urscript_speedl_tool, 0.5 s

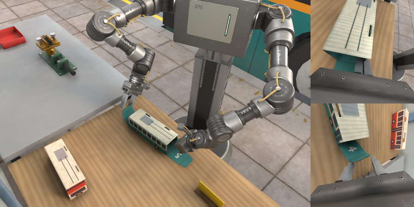R -138 866 894, -36 76 -54, -49 -65 -58, 50. L 91 923 719, -52 71 48, 68 0 73, 1. Base. Camera 1741, 0 69 73, 100 0 0

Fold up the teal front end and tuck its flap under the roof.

speedl(in_tool([0.031, 0.017, -0.014, -0.02, 0.35, -0.23]), a=5) # right
rq_move(139) # right
speedl(in_tool([0.000, 0.000, 0.000, 0.00, 0.00, 0.00]), a=5) # left
rq_move(255) # left
set_base([0.000, 0.000, -0.002])
